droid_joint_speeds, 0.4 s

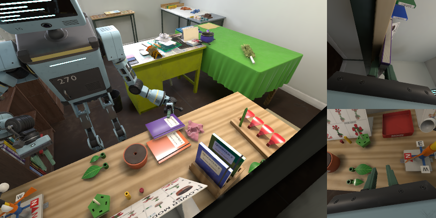R joints 72 57 -66 127 34 -70 -122, 502 -223 169, 63 13 -77, 21 -98 0, 26. L joints 23 12 53 57 104 -95 152, 390 449 6, 81 -57 15, -18 0 98, 16. Torso joints 448. Base. Camera 1030 107 796, -65 31 -69, 46 89 -4

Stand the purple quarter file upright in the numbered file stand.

[0.00, 0.00, 0.00, 0.00, 0.00, 0.00, 0.00, 0.77, -0.12, -0.29, 0.10, 0.98, -0.18, 0.53, 0.06, 1.00, 0.000, 0.000, 0.000, 0.000]
